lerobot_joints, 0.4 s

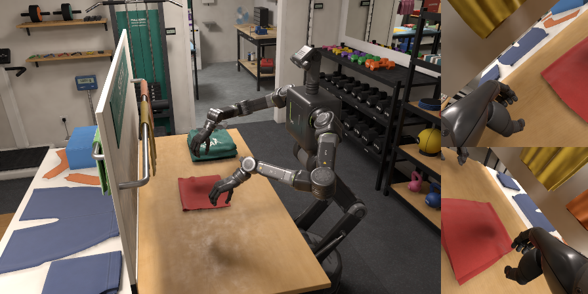R joints 56 45 -56 101 56 -61 16, 536 -161 944, 8 4 -100, 84 53 9, 41, tips 15 19 124, 21 75 125, 4 74 125, -13 75 122, -27 77 109. L joints 51 59 -60 110 34 -58 52, 524 265 922, 18 -1 -98, -98 7 -18, 41, tips 15 -19 125, 21 -74 125, 4 -75 125, -12 -75 122, -27 -77 109. Torso joints 327. Base. Camera 763 1554 1837, -17 -88 -44, -98 21 -3
{"right_j1.pos": 56.0, "right_j2.pos": 44.8, "right_j3.pos": -55.8, "right_j4.pos": 101.1, "right_j5.pos": 55.9, "right_j6.pos": -60.9, "right_j7.pos": 16.5, "right_grip.pos": 42, "right_thumb_x.pos": 14.8, "right_thumb_y.pos": 18.8, "right_thumb_z.pos": 123.9, "right_index_x.pos": 20.8, "right_index_y.pos": 74.6, "right_index_z.pos": 125.1, "right_middle_x.pos": 3.9, "right_middle_y.pos": 74.3, "right_middle_z.pos": 125.1, "right_ring_x.pos": -12.7, "right_ring_y.pos": 74.9, "right_ring_z.pos": 121.5, "right_little_x.pos": -27.5, "right_little_y.pos": 77.2, "right_little_z.pos": 108.9, "left_j1.pos": 50.9, "left_j2.pos": 58.6, "left_j3.pos": -60.2, "left_j4.pos": 110.2, "left_j5.pos": 34.2, "left_j6.pos": -58.1, "left_j7.pos": 51.9, "left_grip.pos": 43, "left_thumb_x.pos": 15.2, "left_thumb_y.pos": -18.7, "left_thumb_z.pos": 124.5, "left_index_x.pos": 20.7, "left_index_y.pos": -74.4, "left_index_z.pos": 125.2, "left_middle_x.pos": 4.1, "left_middle_y.pos": -74.8, "left_middle_z.pos": 124.9, "left_ring_x.pos": -12.2, "left_ring_y.pos": -75.1, "left_ring_z.pos": 121.8, "left_little_x.pos": -27.3, "left_little_y.pos": -76.7, "left_little_z.pos": 109.4, "t1.pos": 327.3, "forward.pos": 0.0, "left.pos": 0.0, "turn_left.pos": 0.0}

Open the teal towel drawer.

{"right_j1.pos": 54.6, "right_j2.pos": 50.2, "right_j3.pos": -54.9, "right_j4.pos": 107.6, "right_j5.pos": 62.0, "right_j6.pos": -61.0, "right_j7.pos": 11.4, "right_grip.pos": 42, "right_thumb_x.pos": 14.7, "right_thumb_y.pos": 18.3, "right_thumb_z.pos": 123.9, "right_index_x.pos": 20.7, "right_index_y.pos": 74.4, "right_index_z.pos": 125.1, "right_middle_x.pos": 3.8, "right_middle_y.pos": 74.2, "right_middle_z.pos": 125.1, "right_ring_x.pos": -12.7, "right_ring_y.pos": 75.1, "right_ring_z.pos": 121.6, "right_little_x.pos": -27.4, "right_little_y.pos": 77.2, "right_little_z.pos": 108.9, "left_j1.pos": 45.9, "left_j2.pos": 70.7, "left_j3.pos": -58.6, "left_j4.pos": 116.8, "left_j5.pos": 36.9, "left_j6.pos": -51.1, "left_j7.pos": 52.1, "left_grip.pos": 43, "left_thumb_x.pos": 15.1, "left_thumb_y.pos": -18.1, "left_thumb_z.pos": 124.6, "left_index_x.pos": 20.6, "left_index_y.pos": -74.4, "left_index_z.pos": 125.3, "left_middle_x.pos": 4.1, "left_middle_y.pos": -74.7, "left_middle_z.pos": 124.9, "left_ring_x.pos": -12.2, "left_ring_y.pos": -75.3, "left_ring_z.pos": 121.8, "left_little_x.pos": -27.2, "left_little_y.pos": -76.8, "left_little_z.pos": 109.4, "t1.pos": 327.3, "forward.pos": 0.0, "left.pos": -0.1, "turn_left.pos": 0.0}
